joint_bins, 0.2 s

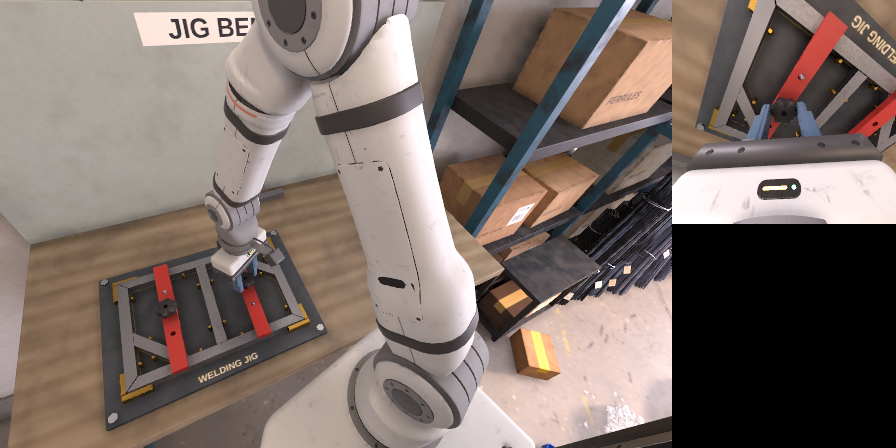R joints -10 26 132 0 22 167, 433 68 62, 0 0 -100, -39 92 0, 37. Torso joints 562. Base. Camera 57 222 671, 46 -51 -73, -65 -76 12

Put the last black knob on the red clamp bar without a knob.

128 128 128 128 128 110 121 128 128 128 128
